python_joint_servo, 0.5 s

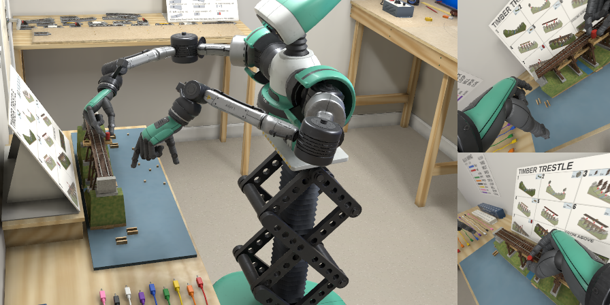R joints 90 37 -84 79 111 -41 25, 603 -4 185, -23 66 -72, 94 34 1, 3, tips 15 33 124, 16 58 125, 7 44 66, -10 42 59, -21 40 53. L joints 107 68 -91 119 69 -73 54, 505 232 203, 0 0 -100, -100 0 0, 67, tips 16 9 124, 15 -103 124, 6 -43 74, -10 -40 66, -22 -39 60. Torso joints 271. Base. Camera 777 1657 981, -28 -84 -46, -96 29 6
right.servo_j([1.566, 0.641, -1.467, 1.370, 1.943, -0.718, 0.438])
right.gripper.move(0.003)
right.move_thumb(0.015, 0.033, 0.124)
right.move_index(0.016, 0.058, 0.125)
right.move_middle(0.007, 0.044, 0.066)
right.move_ring(-0.010, 0.042, 0.059)
right.move_little(-0.021, 0.040, 0.053)
left.servo_j([1.859, 1.188, -1.581, 2.068, 1.205, -1.279, 0.936])
left.gripper.move(0.067)
left.move_thumb(0.016, 0.009, 0.124)
left.move_index(0.015, -0.103, 0.124)
left.move_middle(0.006, -0.043, 0.074)
left.move_ring(-0.010, -0.040, 0.066)
left.move_little(-0.022, -0.039, 0.060)
torso.move(0.271)
base.move(0.000, 0.000, 0.000)

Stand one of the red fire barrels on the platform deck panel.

right.servo_j([1.555, 0.637, -1.466, 1.364, 1.939, -0.716, 0.417])
right.gripper.move(0.000)
right.move_thumb(0.016, 0.039, 0.123)
right.move_index(0.017, 0.053, 0.125)
right.move_ring(-0.010, 0.042, 0.058)
right.move_little(-0.021, 0.041, 0.053)
left.move_index(0.015, -0.103, 0.125)
left.move_little(-0.022, -0.039, 0.059)
